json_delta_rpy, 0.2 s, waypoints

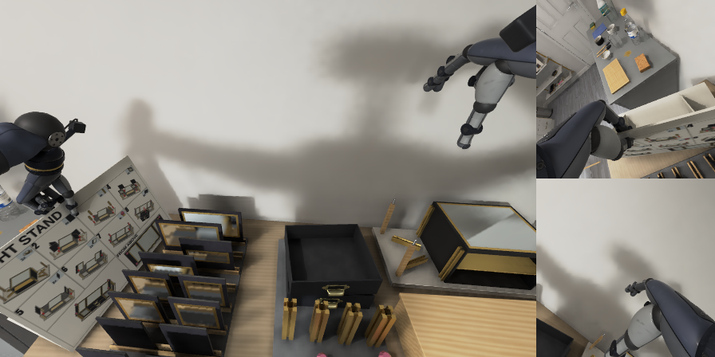R 518 -250 563, 42 4 -91, 90 8 42, 96, tips 15 -12 123, 23 106 124, 6 106 125, -10 40 66, -21 39 60. L 549 515 283, -1 -26 -97, 4 -97 26, 0, tips 13 -39 124, 26 -47 124, 6 -53 126, -10 -43 56, -22 -42 51. Base. Head 3 35. Camera 138 6 689, 82 5 -57, 6 -100 0

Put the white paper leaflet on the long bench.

{"right": {"position": {"x": 0.3, "y": -0.8, "z": -0.3}, "thumb": {"thumb_x": -0.2, "thumb_y": 0.3, "thumb_z": 0.1}, "index": {"index_x": -0.2, "index_y": 0.1, "index_z": 0.0}, "ring": {"ring_x": 0.0, "ring_y": 0.1, "ring_z": 0.0}, "little": {"little_x": 0.3, "little_y": 0.0, "little_z": 0.4}}, "left": {"position": {"x": 2.0, "y": 1.2, "z": -7.2}, "rotation": {"roll": 0.5, "pitch": 2.0, "yaw": 6.0}, "thumb": {"thumb_x": 10.3, "thumb_y": -32.2, "thumb_z": -16.8}, "index": {"index_x": -6.0, "index_y": 11.0, "index_z": -5.7}, "middle": {"middle_x": -1.1, "middle_y": 16.1, "middle_z": -9.4}, "ring": {"ring_x": -0.4, "ring_y": 0.6, "ring_z": -0.2}, "little": {"little_x": 0.7, "little_y": 0.8, "little_z": 0.7}}}
